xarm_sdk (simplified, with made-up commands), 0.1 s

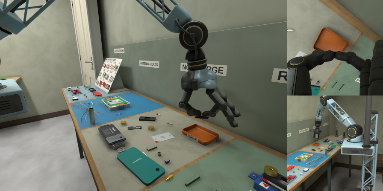R 632 -513 84, 14 -10 -99, 29 -95 14, 2, tips 0 -14 158, 30 106 172, 0 11 160, -30 98 175. Camera 137 -743 316, 65 71 -28, 73 -68 -4
arm.set_servo_cartesian([631.8, -513.2, 84.1, 172.2, -6.0, 18.1])
arm.set_gripper_position(9)
arm.move_thumb(0.0, -14.1, 157.6)
arm.move_index(30.3, 105.8, 171.7)
arm.move_middle(0.0, 10.8, 160.4)
arm.move_ring(-30.3, 98.2, 175.4)

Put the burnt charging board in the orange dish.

arm.set_servo_cartesian([632.1, -515.3, 65.9, 172.1, -6.1, 18.1])
arm.set_gripper_position(3)
arm.move_thumb(0.0, -8.0, 153.7)
arm.move_index(30.3, 107.7, 170.8)
arm.move_middle(0.0, -0.9, 153.7)
arm.move_ring(-30.3, 98.1, 175.5)
